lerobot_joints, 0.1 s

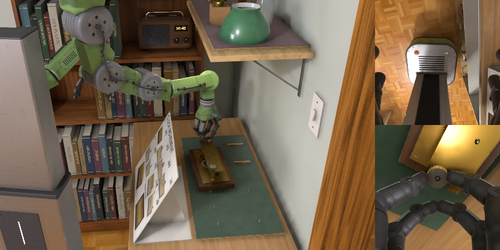R joints 43 10 41 32 150 100 -29, 435 -525 108, 0 0 -100, -71 70 0, 18, tips 18 -17 147, 18 18 146, -18 6 142, -18 -5 142. L joints -33 10 27 81 107 163 -131, 458 -44 258, 0 0 -100, 0 -100 0, 126, tips 18 74 147, 18 -74 147, -18 -74 147, -18 74 147. Torso joints 847. Base. Camera -1007 -614 983, 86 10 -50, 11 -99 0
{"right_j1.pos": 42.9, "right_j2.pos": 9.9, "right_j3.pos": 40.8, "right_j4.pos": 32.3, "right_j5.pos": 149.8, "right_j6.pos": 99.5, "right_j7.pos": -28.8, "right_grip.pos": 14, "right_thumb_x.pos": 17.9, "right_thumb_y.pos": -16.6, "right_thumb_z.pos": 146.5, "right_index_x.pos": 18.4, "right_index_y.pos": 17.7, "right_index_z.pos": 146.2, "right_middle_x.pos": -18.4, "right_middle_y.pos": 5.7, "right_middle_z.pos": 142.4, "right_ring_x.pos": -18.4, "right_ring_y.pos": -5.3, "right_ring_z.pos": 142.4, "left_j1.pos": -32.6, "left_j2.pos": 10.0, "left_j3.pos": 26.7, "left_j4.pos": 81.2, "left_j5.pos": 106.6, "left_j6.pos": 163.0, "left_j7.pos": -130.8, "left_grip.pos": 100, "left_thumb_x.pos": 18.4, "left_thumb_y.pos": 74.0, "left_thumb_z.pos": 146.6, "left_index_x.pos": 18.4, "left_index_y.pos": -74.1, "left_index_z.pos": 146.5, "left_middle_x.pos": -18.4, "left_middle_y.pos": -74.1, "left_middle_z.pos": 146.5, "left_ring_x.pos": -18.4, "left_ring_y.pos": 74.1, "left_ring_z.pos": 146.5, "t1.pos": 847.5, "forward.pos": 0.0, "left.pos": 0.0, "turn_left.pos": 0.0}

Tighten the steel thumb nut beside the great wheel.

{"right_j1.pos": 43.2, "right_j2.pos": 12.7, "right_j3.pos": 36.6, "right_j4.pos": 34.3, "right_j5.pos": 149.4, "right_j6.pos": 100.2, "right_j7.pos": -1.4, "right_grip.pos": 2, "right_thumb_x.pos": 18.9, "right_thumb_y.pos": -1.6, "right_thumb_z.pos": 140.5, "right_index_x.pos": 18.4, "right_index_y.pos": -4.3, "right_index_z.pos": 137.2, "right_middle_x.pos": -18.4, "right_middle_y.pos": -3.3, "right_middle_z.pos": 138.4, "right_ring_x.pos": -18.4, "right_ring_y.pos": 3.7, "right_ring_z.pos": 138.4, "left_j1.pos": -32.6, "left_j2.pos": 9.8, "left_j3.pos": 26.9, "left_j4.pos": 81.2, "left_j5.pos": 106.5, "left_j6.pos": 163.1, "left_j7.pos": -130.9, "left_grip.pos": 100, "left_thumb_x.pos": 18.4, "left_thumb_y.pos": 74.0, "left_thumb_z.pos": 146.6, "left_index_x.pos": 18.4, "left_index_y.pos": -74.1, "left_index_z.pos": 146.5, "left_middle_x.pos": -18.4, "left_middle_y.pos": -74.1, "left_middle_z.pos": 146.5, "left_ring_x.pos": -18.4, "left_ring_y.pos": 74.1, "left_ring_z.pos": 146.5, "t1.pos": 847.5, "forward.pos": 0.0, "left.pos": 0.0, "turn_left.pos": 0.0}
